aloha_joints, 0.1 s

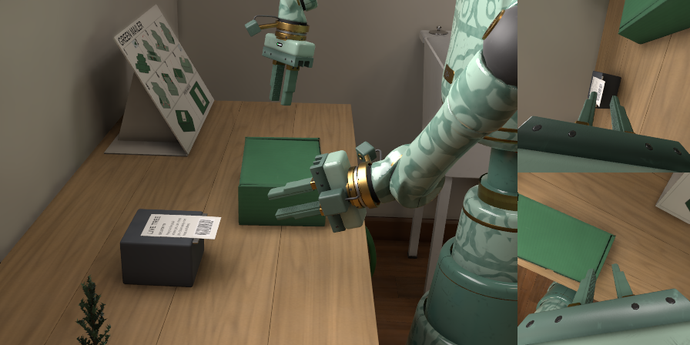R joints 98 31 -127 104 92 -56 59, 448 -141 964, 15 10 -98, 57 -82 0, 30. L joints 61 57 -122 103 -40 -60 66, 456 270 915, 90 -28 -34, -35 3 -94, 25. Torso joints 445. Base. Camera 483 1293 1391, 1 -92 -38, -100 -1 0
[1.068, 1.002, -2.126, 1.804, -0.705, -1.047, 1.153, 0.23, 1.708, 0.533, -2.208, 1.808, 1.611, -0.982, 1.023, 0.27, 0.445, 0.000, 0.000, 0.000]

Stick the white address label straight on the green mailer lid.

[0.993, 0.925, -2.099, 1.533, -0.959, -1.107, 1.454, 0.23, 1.711, 0.538, -2.190, 1.809, 1.608, -1.057, 1.314, 0.33, 0.445, 0.000, 0.000, 0.000]
